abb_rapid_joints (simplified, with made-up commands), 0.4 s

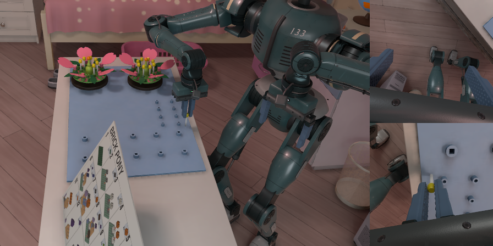R joints 67 38 -76 119 -106 97 6, 372 -120 65, 0 1 -100, 95 -32 -1, 11. L joints 119 57 -101 110 -70 97 -127, 409 252 257, 0 0 -100, 0 -100 0, 110. Torso joints 361. Base. Camera 1157 624 858, -57 -55 -61, -74 66 10
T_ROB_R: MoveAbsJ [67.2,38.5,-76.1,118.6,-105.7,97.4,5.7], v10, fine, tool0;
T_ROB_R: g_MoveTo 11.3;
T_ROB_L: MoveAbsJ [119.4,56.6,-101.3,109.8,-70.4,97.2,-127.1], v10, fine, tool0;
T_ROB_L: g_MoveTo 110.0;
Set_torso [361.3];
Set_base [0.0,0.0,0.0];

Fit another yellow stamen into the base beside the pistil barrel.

T_ROB_R: MoveAbsJ [68.8,38.6,-74.7,119.2,-103.3,99.1,6.1], v20, fine, tool0;
T_ROB_R: g_MoveTo 0.0;
Set_base [0.1,0.1,0.0];
